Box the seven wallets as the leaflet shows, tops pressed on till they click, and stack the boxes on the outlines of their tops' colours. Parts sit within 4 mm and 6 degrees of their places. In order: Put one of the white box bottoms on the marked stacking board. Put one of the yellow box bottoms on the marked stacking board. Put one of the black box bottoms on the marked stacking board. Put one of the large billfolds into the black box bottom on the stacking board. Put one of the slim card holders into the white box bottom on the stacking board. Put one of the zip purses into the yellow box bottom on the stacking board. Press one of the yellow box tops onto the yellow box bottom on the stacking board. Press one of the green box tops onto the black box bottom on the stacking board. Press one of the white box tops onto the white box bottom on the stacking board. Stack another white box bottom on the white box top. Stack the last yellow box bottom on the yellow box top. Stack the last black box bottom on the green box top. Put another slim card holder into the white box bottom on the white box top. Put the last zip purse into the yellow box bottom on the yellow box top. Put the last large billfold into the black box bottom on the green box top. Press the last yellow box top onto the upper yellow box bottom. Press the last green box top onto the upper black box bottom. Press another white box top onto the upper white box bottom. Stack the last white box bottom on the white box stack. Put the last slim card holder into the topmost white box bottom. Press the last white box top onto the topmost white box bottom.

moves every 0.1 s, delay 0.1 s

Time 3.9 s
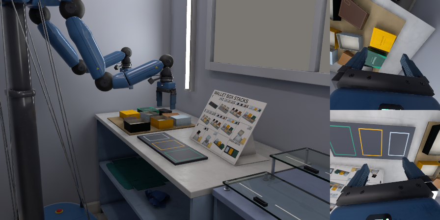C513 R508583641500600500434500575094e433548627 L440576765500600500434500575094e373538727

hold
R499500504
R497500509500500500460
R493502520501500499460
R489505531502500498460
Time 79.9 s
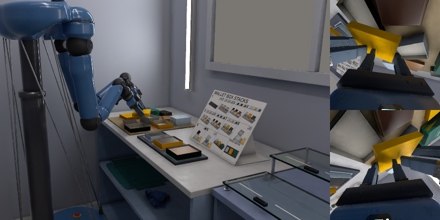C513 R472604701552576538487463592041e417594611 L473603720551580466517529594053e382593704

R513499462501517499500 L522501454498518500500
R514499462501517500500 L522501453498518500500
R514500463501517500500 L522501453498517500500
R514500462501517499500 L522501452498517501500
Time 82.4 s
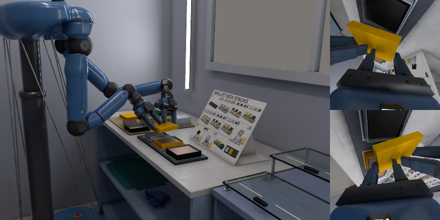C513 R498606634564576486560462571041e407595593 L513605646508579440581529550052e429568688

B504501489
B505501487
R502498502 B506500486
B506500485
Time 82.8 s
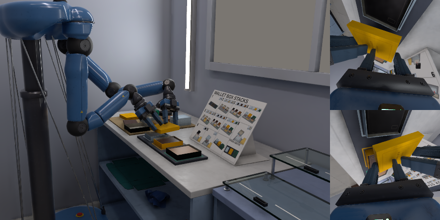C513 R500606630563576484562462569041e407595593 L515605642506579440583529547052e432568688

B506501484
B507501483
B507500483
B506500483
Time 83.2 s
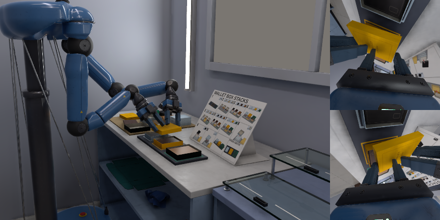C513 R502606625562576481566462565041e407595592 L518605636503579439585529543052e437568686

B506501484
B506501485
B505500487
B504500489
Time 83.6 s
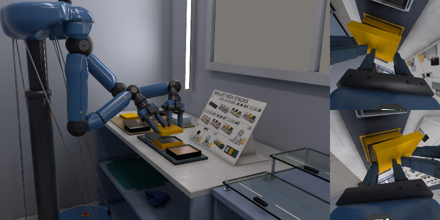C513 R503606620561576478569462562041e407595592 L520606630500579439587529539052e442568684

B504501490
B503501492
B502500494
hold
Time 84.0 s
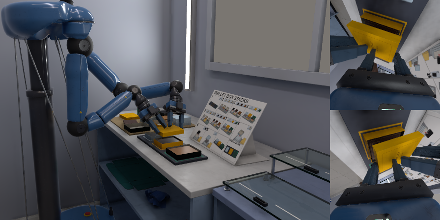C513 R504606618561576476570462560041e407595592 L521606627499579439588529536052e444568683

B501500498
B502500495
B504500491
B504501490
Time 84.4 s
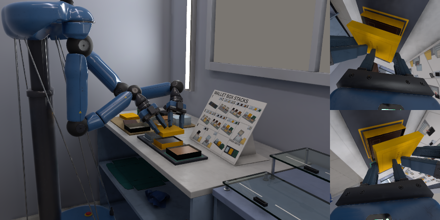C513 R504606616560576476571462559041e407595592 L521605625498579439589529535052e445568682

B503501492
hold
hold
hold
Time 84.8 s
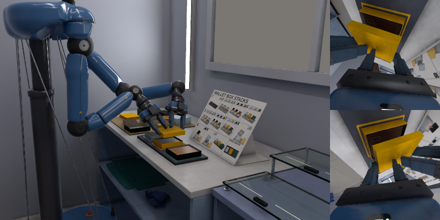C513 R505607614560576475572463558041e407595592 L522606623497579439589529534052e448568681

hold
hold
L497501498
hold
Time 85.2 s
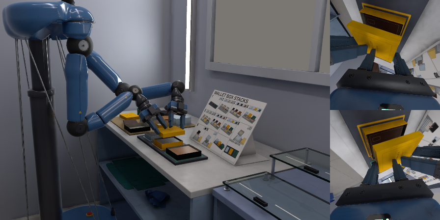C513 R505606614560576475572462558041e407595592 L522606623497579439590529534052e447568681

hold
R503500501501500500500 L496502498500501502500
R503502501502500502500 L497505498501501504500
R504503502503500504500 L498508498502501507500
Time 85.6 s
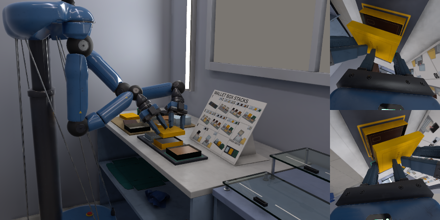C513 R505607614559577475573463558041e408595592 L522606623496580440589530534052e448568681

R505504502504500505500 L499509498502501509500
R505504501504500505500 L498508498502501508500
R504503501503500504500 L497506498502501506500
R503501501 L496504497501501504500
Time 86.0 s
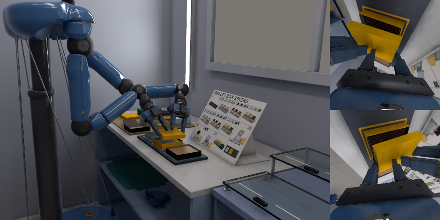C513 R506609614551583478576468556041e411595594 L523610623488581443586537534053e452563680

R502500501 L496502498
L496501498
hold
hold
R502502502501499500500 L495503499500500503500
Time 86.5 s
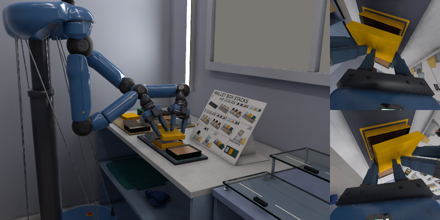C513 R506609614550584478577469556041e412595595 L523610623487581443586538534052e454561679

R501505502 L494507499
R501506502 L495508499499500503500
R502505502 L495507498
R502504501 L496505498
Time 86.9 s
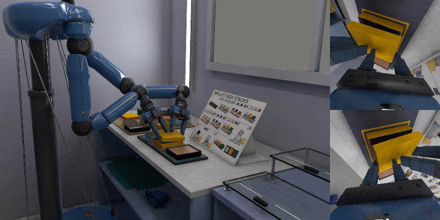C513 R505611615549584478577470556041e412595594 L522613624486581443585539535052e454561679

R502504501 L496504498
R500502503 L494502499
R498500505 L492501501
R498499504 L491501501
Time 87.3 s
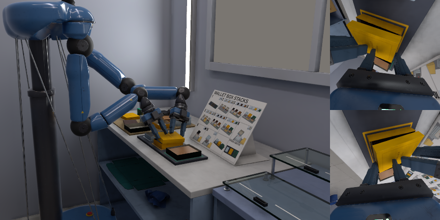C513 R505613615549585478577470556041e411595594 L522614624486581443585540535053e453561680

R498499503 L491501499
R499500502 L492501498
R500501502 L492502498499500501500
R500501502500500496500 L493502498499500500500
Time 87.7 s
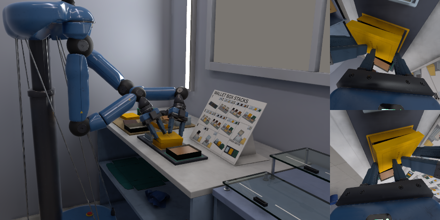C513 R503614615549584478577470556041e409595593 L520614625486581443585539535053e451564680

R500501502499500495500 L492502499498501498500
R500502503499499494500 L492502499497501497500
R500503503499499493500 L493502499496501497500
R501503503498500492500 L494502498496501496500
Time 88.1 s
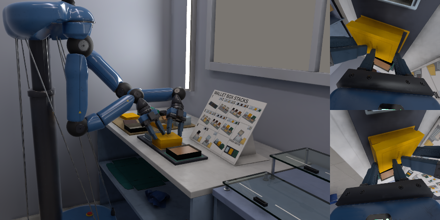C513 R501615616552582477576468557042e406595591 L519615625490581442587535535053e447568681

R501502503498500492500 L494502498497501496500
R502501502
hold
R503499501
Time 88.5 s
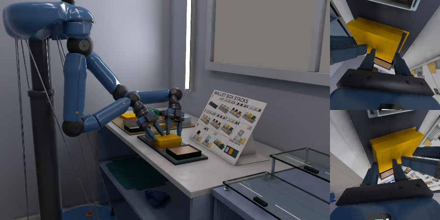C513 R500616616558577474573464558042e403595588 L518615625496580440589530533053e444572683

L496502498499500502500
hold
L495501498
hold
R504499502 L496501497
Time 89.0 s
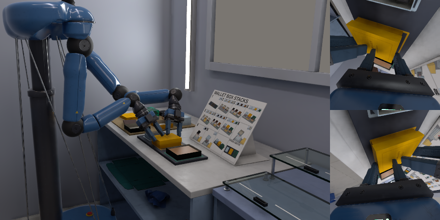C513 R500616616558577474573464558041e403595588 L518616625496579439589530534053e443572683

R507501501502499499500 L500503496500501503500
R510503499503499500500 L502505496501500503500
R509505499 L501507496501500503500
R507505500 L499508496
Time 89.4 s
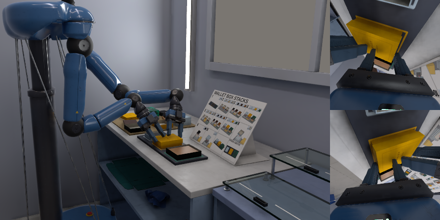C513 R502618615557578476573464558042e403595589 L519617625495580440589531535053e445571682

R505504501 L497508497
R504503502 L496506498
R503503502 L496505498
R504503502 L496506498
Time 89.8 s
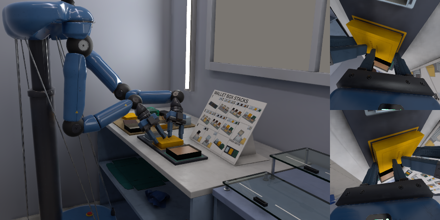C513 R503619615557578476573464558041e403595589 L520619624495580441589531534052e446569682

hold
L496504498
R504500502 L496501498
R504498502 L496500498
L496499498
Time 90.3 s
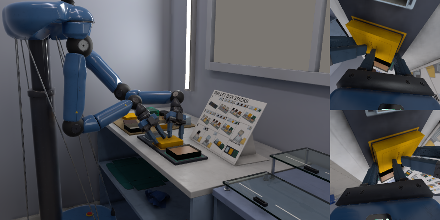C513 R503620615557578476573464558041e403595589 L520619624495580441589531534053e446569682

hold
hold
hold
R501498500 L498500498
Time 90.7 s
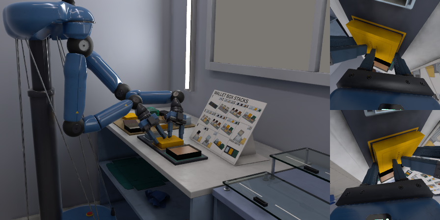C513 R503620615557578476573464558042e404595589 L520619625495580441589531535053e446570682

R500498500 L500500499
R498498499 L502499501
R497497498 L503497502
R497492498 L503491502
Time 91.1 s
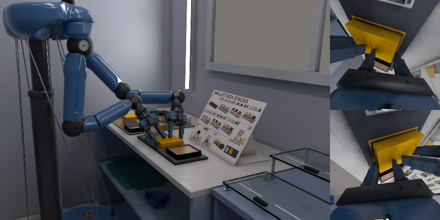C513 R502619615558578476573463558040e403595589 L521619625494580441588532534051e447568682

R498486501 L501485502
R499478510500498500500 L498477509500499500500
R499473520500496500493 L494472519500497500500
R498478535500493499500 L490478533500494500500
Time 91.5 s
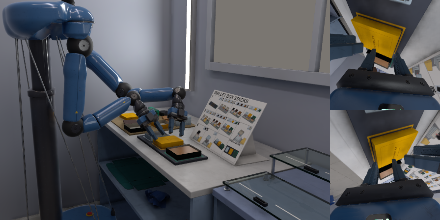C513 R502613616559578477572463559040e404595589 L521613627494580440588532534051e447569683

R497487549500490499500 L487487545499492500500
R497493555500487499500 L485494552499490501500
R497496556501485499500 L485497553500488501500
R496498556501484499500 L486499552500487500500
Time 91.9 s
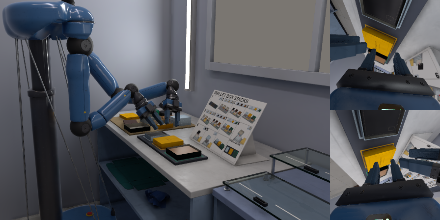C513 R500606635563577486562462568033e411595593 L516606644501580440583533545051e438578691

R496498556501483499500 L486499551500487500500
R496498555501482499500 L486499552500486500500
R497498554501482500500 L486499553500485500500
R497497553502481499500 L485499552500484500500
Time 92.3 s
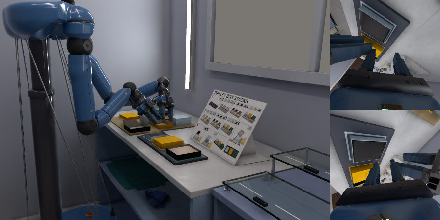C513 R497605659565576502543461581032e417595600 L509605667514580441573532561050e426586700

R497497553502481499500 L484499551500484500500
R498497553502481498500 L484499550500483501500
R499497553503481498500 L484500550500483501500
R499497552503481499500 L483500549500483501500
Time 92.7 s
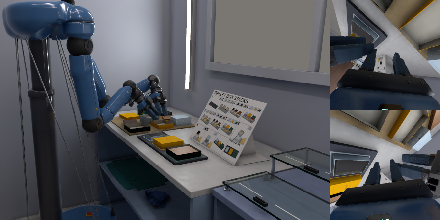C513 R494604681562575521519460590030e421594607 L503604691530579447555531578048e415590706

R499497552503481499500 L482500549499483501500
R500497553503482498500 L482500550499484501500
R500497553503482498500 L482500550500484501500
R500496553503482498500 L481500550500484501500
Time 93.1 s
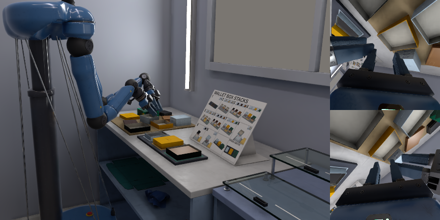C513 R491604703554575539493458590031e425592616 L497603714544579457532531589048e406592709

R500496554503483498500 L481500550499484501500
R500496556503483498500 L481500550499485502500
R500496557503483499500 L481500550500486502500
R500496558503484499500 L481500550500486501500
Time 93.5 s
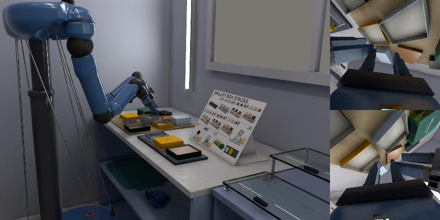C513 R488603725541573554468456584031e430588627 L490602738554579470507531595048e402593712

R499496558504485499500 L481500550499487501500
R499496558504487499500 L481500550499488502500
R500497557503488499500 L481500550500489502500
R500500550502491499500 L481500549500490501500
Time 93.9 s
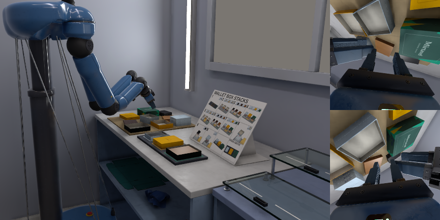C513 R485602749526572565448454572032e436580641 L482601762560578484486531594048e401592718

R501504542502494499500 L482500548499491501500
R501509528502497500500 L484502544499492501500
R500511515501498500500 L487505540500493500500
R501508506 L492508528501496500500
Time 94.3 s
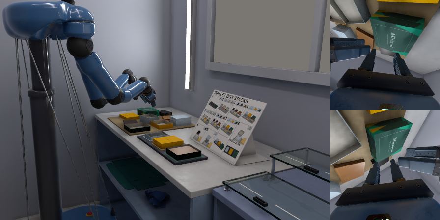C513 R483604767518570569440453564033e440569654 L474602782561579492471531591051e401590725

L495510516501498501500
L498507507
R500500499 L499503502500499500500
hold
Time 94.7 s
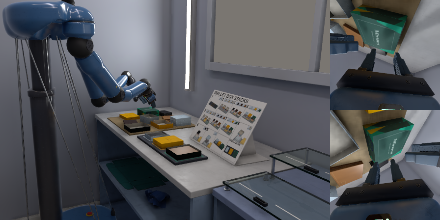C513 R483606769518570569439453564033e440568655 L472605791561579495468530590051e401589729

R500500500
L500499500
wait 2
R500505499 L500505499
R500510498500501501500 L500510499
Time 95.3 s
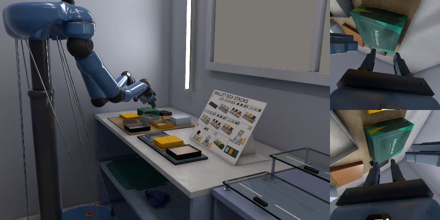C513 R483606769518570569439453564033e440568655 L472606791561579495467531589051e401589728

R499516498 L500515499
R499517499 L500518499
R499514500 L500515500
R500508500 L499508500
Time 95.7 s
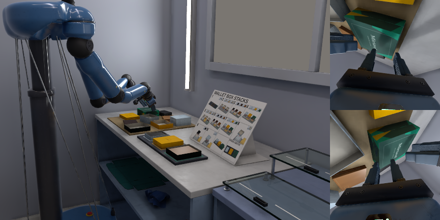C513 R483612768518570569440452564033e440568655 L472612791561579495467531589051e400590726

R499504501 L500503498
R499501503 L501501497
R498499504 L502500496
R498498504 L502499495
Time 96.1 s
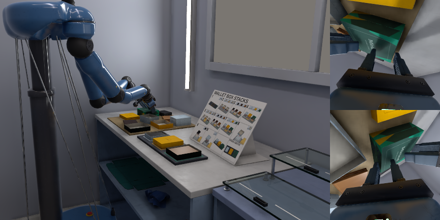C513 R483615769518570569440452564033e440568655 L472614790561579495467531589051e399590725

R498494503 L502494496
R498489503 L501490496
R498485503 L501487497
R498484502 L501486497
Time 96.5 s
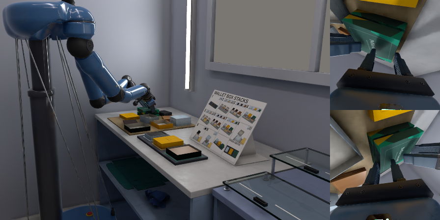C513 R483613769518571568440453565034e440567656 L472612789561579496467530589052e399591725

R498489502 L502491497499501500500
hold
hold
L501500498
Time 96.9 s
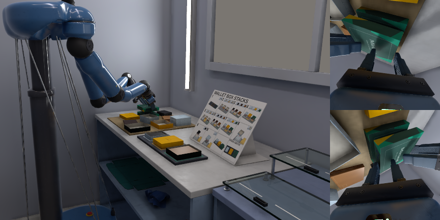C513 R483609769518571568440453565034e440567656 L472608789561579496467529590052e400590726

L501499498
R499495503 L501497497
R499493503 L501495497
R499488502 L501491497
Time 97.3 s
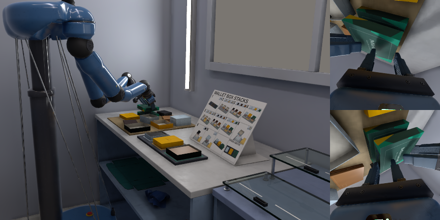C513 R483608769518571568440453565034e440567656 L472607789561579496467529590052e400590727

R498486502 L501488497
R498487502 L501488497
R498489502 L501491497
R498493503 L501494498
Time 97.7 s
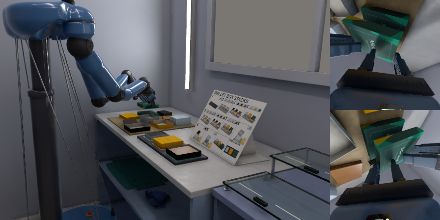C513 R483604769518571568440453565034e440567656 L472603789561580496467529590052e401589728

R499496503
hold
L502500497
R498498502
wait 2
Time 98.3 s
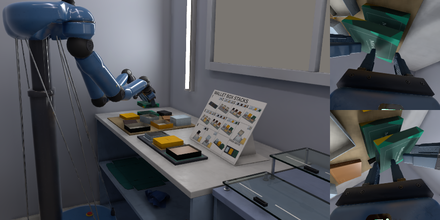C513 R483602769518571568440453565034e440567656 L472602789561580496467529590052e401589728

B500499499
B500498497
B500496495
B500494493
B501493492
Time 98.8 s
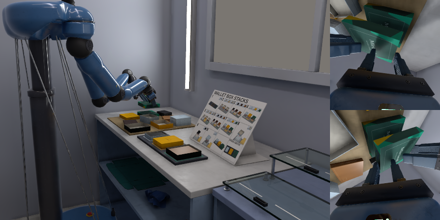C513 R484602767519571568441453566034e440567655 L474602787561580496468530590052e402589727

B501492491
B500491489
B500491488
B501490488
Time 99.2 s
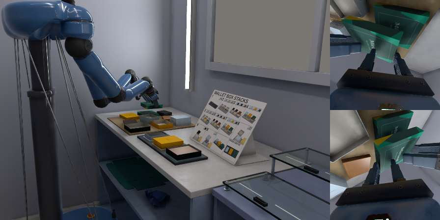C513 R489603760521571567443453567034e442567650 L480602781560580494470529591052e406589723

B501490488
B500490488
B500491488
B500491489
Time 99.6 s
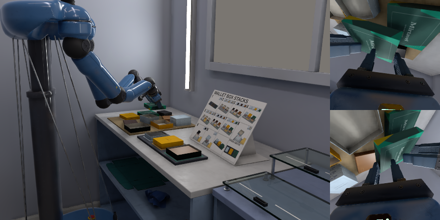C513 R495602752523571566445453569034e444567644 L486602773560580492474529592052e410589718

B501492491
B501493492
B500495494
B500496495
